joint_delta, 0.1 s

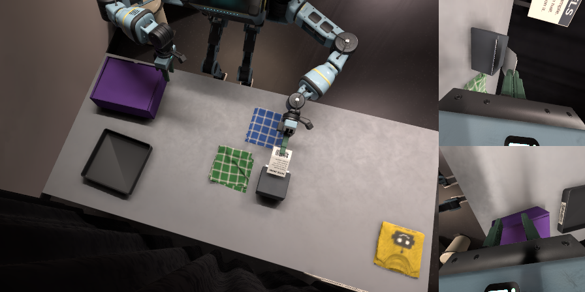R joints 143 34 -87 102 -82 96 -20, 525 -134 994, 19 1 -98, 98 -2 19, 41. L joints 121 66 -96 99 5 -31 -1, 718 403 936, 98 -1 -20, 20 2 98, 0. Torso joints 304. Base. Camera 1114 299 2142, -28 -12 -95, -27 96 -4

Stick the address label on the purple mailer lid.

R500497500491509504545497 L519513497528527484478500 B500500500
